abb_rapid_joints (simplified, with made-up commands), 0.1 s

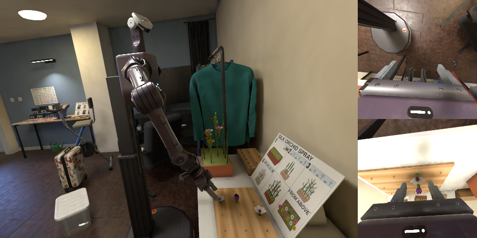R joints 46 63 -119 92 17 -30 98, 395 -355 66, 57 -3 -82, 6 100 0, 58. L joints 51 121 -135 137 -11 -28 74, 46 364 210, 0 0 -100, 0 100 0, 110. Torso joints 923. Base. Camera 310 -1070 614, -7 97 -24, 99 4 -10
T_ROB_R: MoveAbsJ [45.7,63.4,-118.5,91.7,16.6,-29.6,97.6], v10, fine, tool0;
T_ROB_R: g_MoveTo 57.6;
T_ROB_L: MoveAbsJ [50.7,120.7,-134.5,137.3,-11.2,-27.6,73.9], v10, fine, tool0;
T_ROB_L: g_MoveTo 110.0;
Set_torso [922.9];
Set_base [0.0,0.0,0.0];

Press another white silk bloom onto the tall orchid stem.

T_ROB_R: MoveAbsJ [45.6,63.5,-118.5,91.8,16.6,-29.6,97.5], v10, fine, tool0;
